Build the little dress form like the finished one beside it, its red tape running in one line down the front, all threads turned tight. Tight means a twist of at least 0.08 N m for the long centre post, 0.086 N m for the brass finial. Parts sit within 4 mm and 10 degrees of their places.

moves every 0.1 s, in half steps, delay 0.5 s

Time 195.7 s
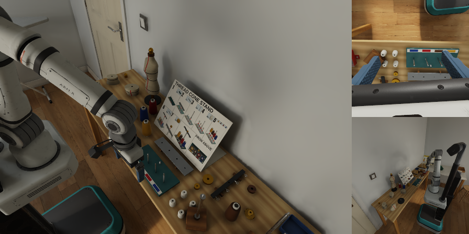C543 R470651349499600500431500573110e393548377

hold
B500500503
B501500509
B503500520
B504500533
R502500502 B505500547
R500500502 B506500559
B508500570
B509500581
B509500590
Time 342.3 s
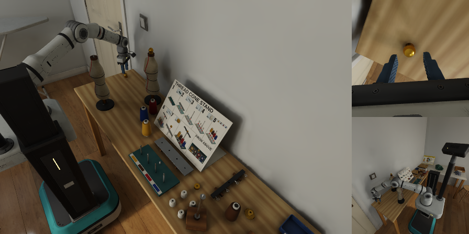C543 R418717599499600500472500404045e379613528

hold
R500500500
hold
R500500500500500500471
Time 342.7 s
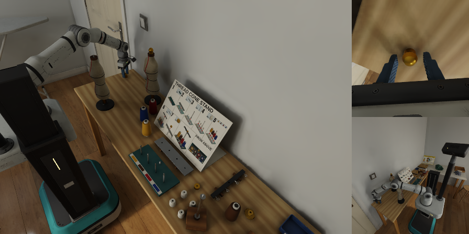C543 R417726600499600500472500404045e379619529

hold
hold
hold
hold
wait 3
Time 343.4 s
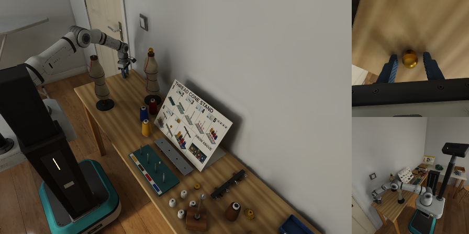C543 R417726600499600500472500404040e379620530

R500484500
R500466500
R501440496500498500500
R497420492500496500500
R495404481500494500500
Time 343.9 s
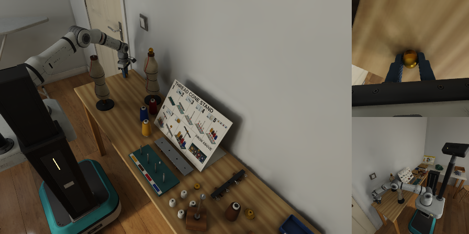C543 R417726600499600500472500404026e379620530

R489400468500492500500
R486402458500492500500
R483406449500492500500
R480410443498490500500
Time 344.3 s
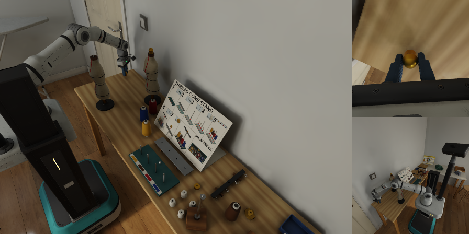C543 R417717599499600500473500404026e378611527

R479412438498490500500
R479416436500490502500
R480418432500490502500
R478420430498490500500
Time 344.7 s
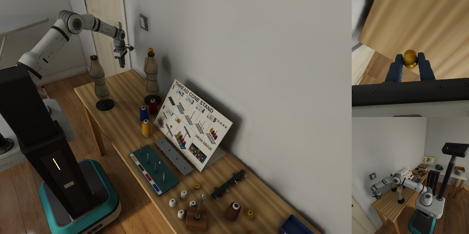C543 R415696592499600501478501402026e374591518

R476422428498488500500
R477424426500488500500
R479426424500488500500
R479428422498488500500
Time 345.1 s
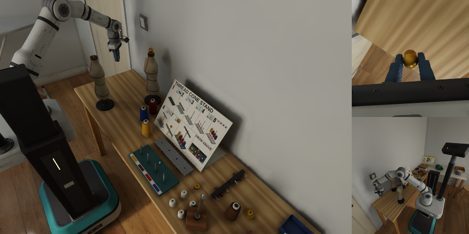C543 R410678579499600501486501401026e369573505

R479430422498486502500
R479434420500484502500
R480436414500484500500
R481438412498480500500
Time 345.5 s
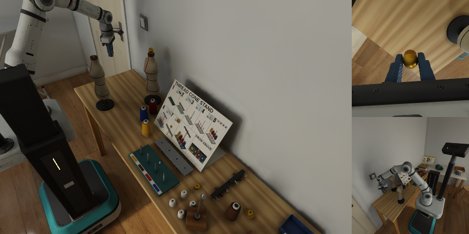C543 R405661563500600501494501400026e361559489

R481444410498476500500
R485452409500474500500
R487460407500470500500
R491476422498470500500
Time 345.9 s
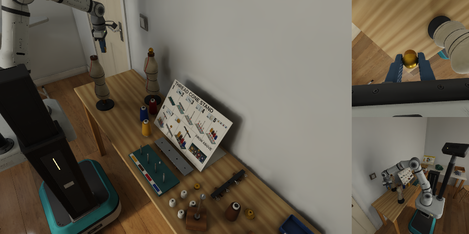C543 R401646546499600501505501400026e352550472

R494490443498474500500
R499498467498482500500
R500500484500488500500
R501500494
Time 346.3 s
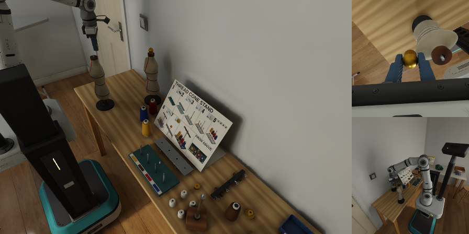C543 R397635526499600501523501403026e342545454

hold
hold
hold
R508506503
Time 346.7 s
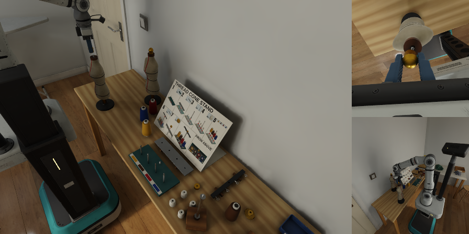C543 R396633515499600500539500408026e338544449

R512512504
R510520503
R502524500
R500524500
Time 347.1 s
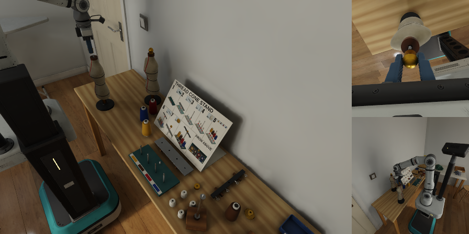C543 R396633515499600500541500409026e338544448

R498522500
R498522500
hold
hold
